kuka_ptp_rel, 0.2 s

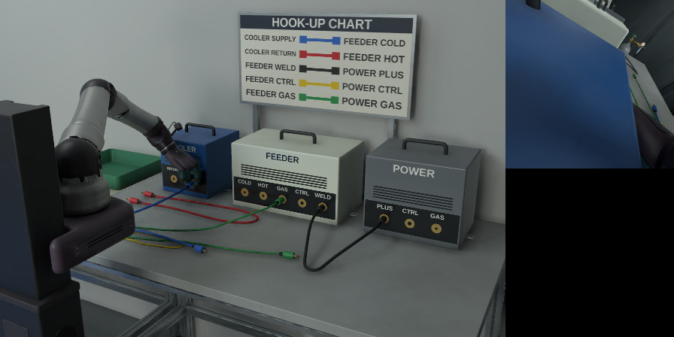R joints -34 75 -26 47 -13 70 126, 690 147 878, 17 -1 -99, -3 -100 0, 14, tips 14 32 124, 24 61 125, 6 61 126, -10 43 56, -22 42 51. Torso joints 735. Base. Camera -831 -997 1547, 82 48 -31, 50 -86 -2

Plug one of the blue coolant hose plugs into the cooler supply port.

PTP_REL {A1 -6.16, A2 -1.25, A3 -5.14, A4 9.89, A5 -2.23, A6 -11.38, A7 11.11}
GRIP(18.1)
SET_thumb({thumb_x -1.8, thumb_y -9.2, thumb_z 2.0})
SET_index({index_x 0.1, index_y 6.3, index_z 1.1})
SET_middle({middle_x 0.2, middle_y 7.2, middle_z 1.6})
